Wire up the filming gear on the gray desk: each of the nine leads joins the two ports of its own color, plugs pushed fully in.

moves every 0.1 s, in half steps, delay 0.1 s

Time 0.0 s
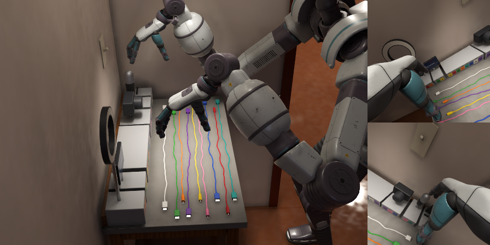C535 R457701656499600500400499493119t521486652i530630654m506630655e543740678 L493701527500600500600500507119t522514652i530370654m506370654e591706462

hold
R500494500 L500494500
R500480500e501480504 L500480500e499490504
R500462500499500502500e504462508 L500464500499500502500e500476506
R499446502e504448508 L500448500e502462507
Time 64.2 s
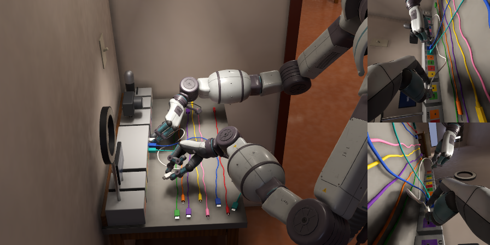C535 R461760596426563477506473404004t515542652i525575655m509556578e608723643 L480752533431564465553511416003t518459653i524425655m509444579e573703425

R503488499
R509482499i499505500
R519478500i499505500
R529474503t502499501i500501500m500499504
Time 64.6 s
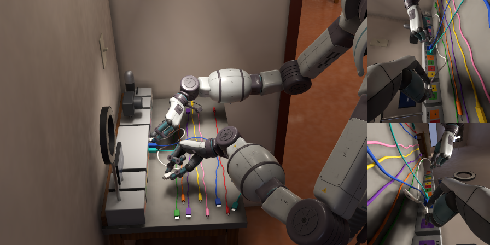C535 R462758596426563477506473404008t515539652i524578655m509556578e609723644 L480752533431564465553511416003t518459653i524425655m509444579e573703425

R531470501t504499501i500499500m500499507
R521478500t505500501i500498500m500500507
Rm500500504
Rm499500503
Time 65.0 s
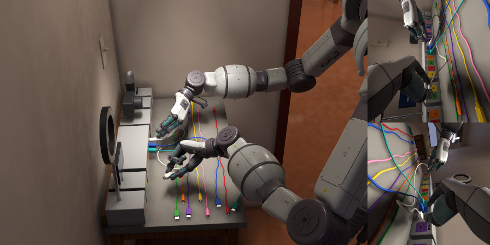C535 R468753596426563478506473404008t519538653i524579655m509555585e614723648 L480752533431564465553511416003t518459653i524425655m509444579e573703425

Rt501500500m499500503
R500502500
R500512500505502506500m500500503
R500524500510504514500m500500503e518510497
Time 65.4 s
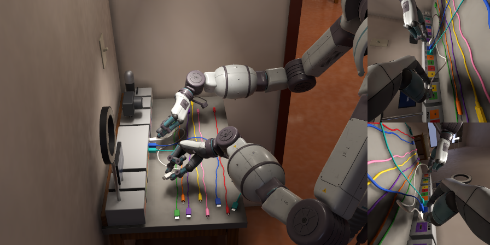C535 R468753596426563477506473404008t521538653i524578655m508555588e614723648 L480752533431564465553511416003t518459653i524425655m509444579e573703425

R501540498516508522500
R501546498519508525500m500500503
R501532496514506517500
hold
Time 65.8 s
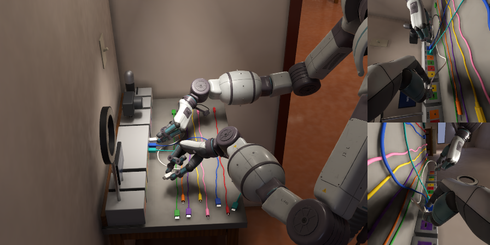C535 R467760596417554487505484401008t521538653i524578655m508554592e619727645 L480752533431564465553511416003t518459653i524425655m509444579e573703425

hold
Rt500502500i500499500
Rt500505500i500495500
R500500500
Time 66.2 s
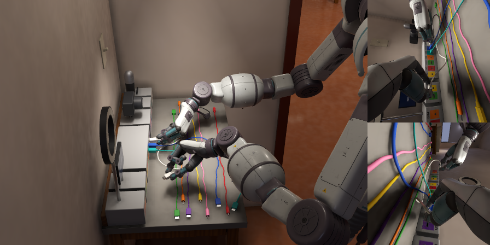C535 R467761596415552489504486401007t521539653i524578655m508554593e620728644 L480752533431564465553511416003t518459653i524425655m509444579e573703425

Rt500505500i500495500
Rt501512496i502489496m500500498
Rt500501500i500499500m501500500
Rt501505498i501494498m500500499
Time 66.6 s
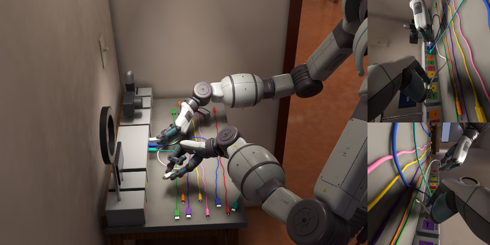C535 R467761596416552489504486401000t521546653i524570654m508554593e620728644 L480752533431564465553511416003t518459653i524425655m509444579e573703425

R497500495t500503499i500497499m500500498
R496500492t501504499i501495499m500500496
R494500492t500505499i501495499m500500496
R489498496i501494498m500500496
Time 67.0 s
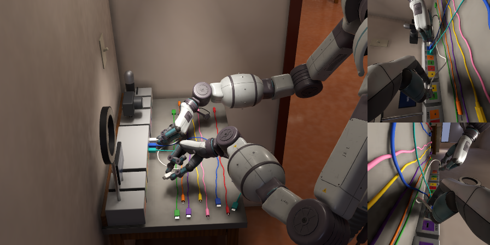C535 R467761596416552489504486401000t522547652i525569654m509555590e620728644 L480752533431564465553511416003t518459653i524425655m509444579e573703425

R485500502t500507498i501493498m500500496
R482500505t500508498m500500496
R480502504t500509497i501492497m500500496
R474502502t500510497i501490497m500500496
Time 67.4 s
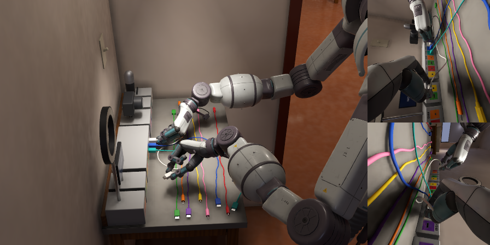C535 R466761596416553489504486401000t523548652i525568654m509555585e619728643 L481751533431564465553511416003t518459653i524425655m509444579e573703425

R470502503t500508498i501491497
R467502504m500501497
Ri501492497
R469502505t499507498i501493498
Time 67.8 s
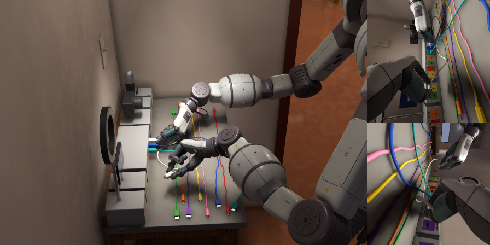C535 R466762596416553488505486401000t523548652i525568654m509555580e618727643 L481751533431564465553511416003t518459653i524425655m509444579e573703425

R479500502t499506498
R485498500t499508497i501491497
R488498498m500500499
Rt499508498i501492497
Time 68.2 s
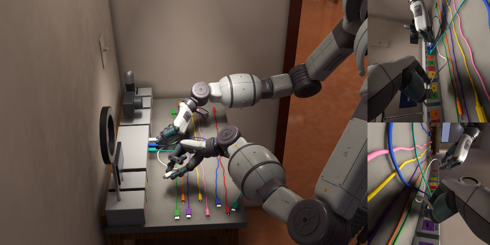C535 R466761596416553489504486401000t523548652i525568654m509556579e618727643 L480751533431564465553511416003t518459653i524425655m509444579e573703424

Rt500510497i502491497
Rt500512496i502489496
hold
R490500499t499507498i500494498m500499503
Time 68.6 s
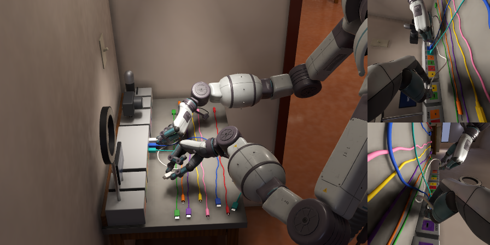C535 R466761596416553489504486401000t523548652i526568654m509556578e618727643 L480751533431564465553511416003t518459653i524425655m509444579e573703425

R492500500t498498500i499503500m500500507
R496500501500500500500t498492501i498509501m500499512
R498500499t498491501i498509501
Rt498491501i498508501m500500506
R502500501i500503501m500500503
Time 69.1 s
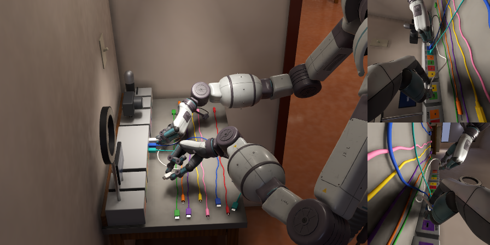C535 R466761596416553489504486401003t522542653i524575655m509554590e619727643 L480752533431564465553511416003t518459653i524425655m509444579e573703424

R504498499t500499500i500502500
R506498500i500502500
R513498500i500501500
R518492502t500501500i500499500
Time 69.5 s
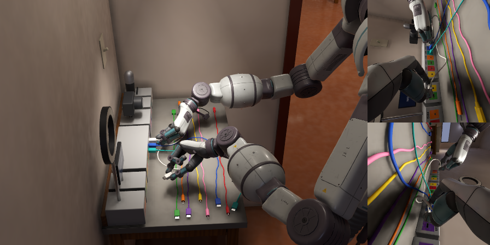C535 R466761595416553489504486401008t521538653i524578655m509554593e619728644 L480752533431564465553511416003t518459653i524425655m509444579e573703425

R518468502i500499500
R514446502
R508458500500498500500
R503486499
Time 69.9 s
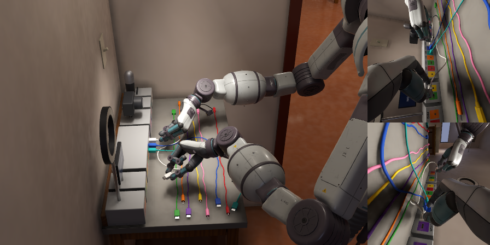C535 R470755596416553489504486401007t521539653i524577655m509554593e623727647 L480752533431564465553511416003t518459653i524425655m509444579e573703424

hold
hold
hold
R500498500
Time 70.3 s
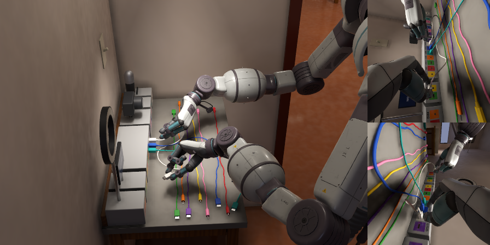C535 R470754596416553489505486401007t521539653i524577655m509554593e623727648 L480752533431564465553511416003t518459653i524425655m509444579e573703425

hold
R500496500
hold
hold
hold
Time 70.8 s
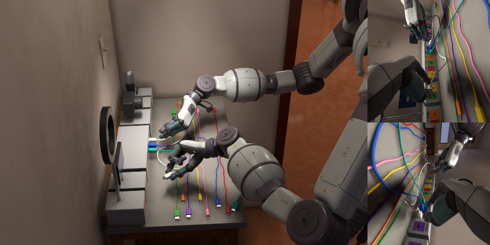C535 R470753596416553489505486401007t521539653i524577655m509554593e623726648 L480752533431564465553511416003t518459653i524425655m509444579e573703425

R514492517501506498500 L501496523500502500500e488502513
R529482534501514496500 L503494549499506502500e480510529
R548474555502522492500 L506490581499510504500e476520551
R563468568503528490500 L510488602499512504500e473526565
